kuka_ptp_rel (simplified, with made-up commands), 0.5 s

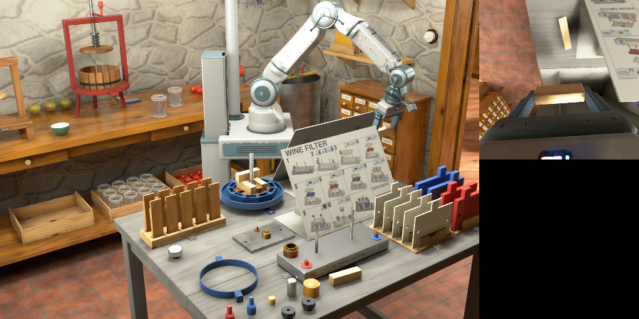R joints 16 34 -16 97 16 67 13, 490 -203 215, -17 22 -96, -79 -61 0, 93. Torso joints 602. Base. Camera 23 -2160 882, -3 93 -37, 100 3 -2

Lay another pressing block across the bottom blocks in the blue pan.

PTP_REL {A1 1.03, A2 -10.60, A3 -2.32, A4 -0.31, A5 -3.81, A6 10.35, A7 0.16}
GRIP(83.0)
